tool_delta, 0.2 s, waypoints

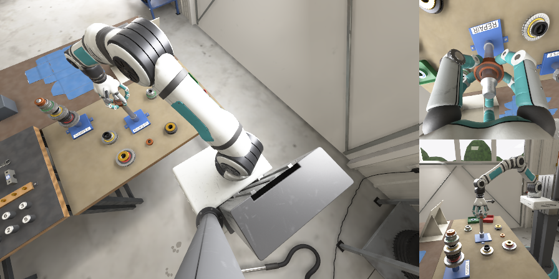R -456 639 478, 0 100 0, -85 0 52, 49, tips 0 -32 146, 31 -11 146, 19 26 146, -19 27 146, -31 -11 146. Base. Camera 1644, 0 92 38, 100 0 0

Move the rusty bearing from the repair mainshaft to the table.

R500501495500500500485t500538475i453516461m470458460r529458460l547516461 B500500500
